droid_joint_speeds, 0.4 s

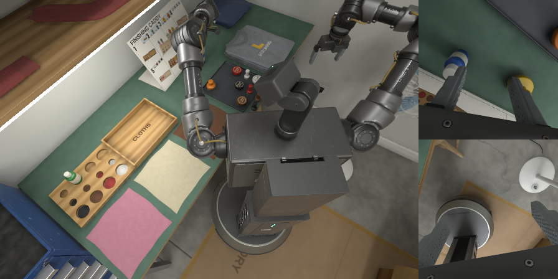R joints -46 143 60 103 -80 33 145, 516 -289 197, 0 0 -100, 10 -100 0, 110. L joints 117 8 -143 52 -67 49 -150, 687 278 116, 0 0 -100, -98 22 0, 57. Torso joints 586. Base. Camera -258 240 958, 46 2 -89, -4 -100 -4

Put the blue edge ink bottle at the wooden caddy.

[-0.03, 0.02, -0.02, -0.05, 0.00, 0.00, -0.03, 0.00, -0.04, -0.05, -0.07, -0.11, 0.02, 0.08, -0.04, 0.48, 0.000, 0.028, 0.000, -0.001]
